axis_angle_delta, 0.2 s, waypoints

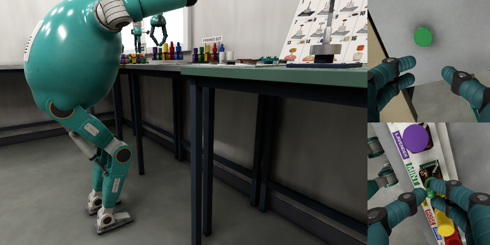R 403 -9 979, 0 0 -100, 97 -26 0, 4, tips 0 -11 146, 12 9 147, -12 9 147. L 402 273 951, -1 0 -100, -30 -95 0, 30, tips 0 24 145, 12 -23 146, -12 -24 146. Base. Camera -262 -1170 883, 56 78 -28, 81 -58 -2

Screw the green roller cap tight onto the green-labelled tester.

right position: -0.1 0.0 0.0; rotation: 0.80 -0.43 -0.42 0.1; gripper: 0.0; thumb: 0.0 0.3 -0.1; index: 0.0 -0.2 0.0; middle: 0.0 -0.2 0.0
left position: 2.8 -0.1 -2.8; rotation: -0.03 -0.02 1.00 11.8; gripper: 3.3; thumb: 0.0 0.2 0.1; index: 0.0 -0.2 0.1; middle: 0.0 -0.1 0.0
base: 0.0 0.0 0.0
